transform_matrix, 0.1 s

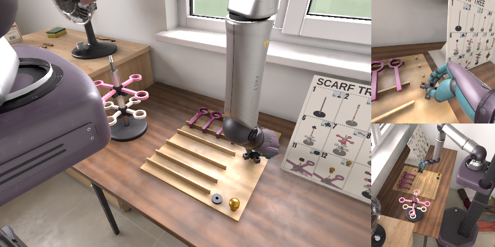R 557 -109 60, 21 33 -92, 84 -54 0, 17, tips 14 31 124, 24 62 126, 6 63 125, -10 41 57, -21 40 52. Base. Camera 51 -325 563, 55 57 -61, 70 -71 -3
matrix: 0.495 0.842 0.214 0.557 0.776 -0.540 0.328 -0.109 0.391 0.004 -0.920 0.060; gripper: 0.017; thumb: 0.014 0.031 0.124; index: 0.024 0.062 0.126; middle: 0.006 0.063 0.125; ring: -0.010 0.041 0.057; little: -0.021 0.040 0.052
base: 0.000 0.000 0.000

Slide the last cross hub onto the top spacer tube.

matrix: 0.324 0.927 0.189 0.541 0.857 -0.372 0.357 -0.081 0.401 0.046 -0.915 0.098; gripper: 0.002; thumb: 0.017 0.047 0.120; index: 0.023 0.053 0.123; middle: 0.006 0.056 0.122; ring: -0.010 0.042 0.057; little: -0.021 0.041 0.052
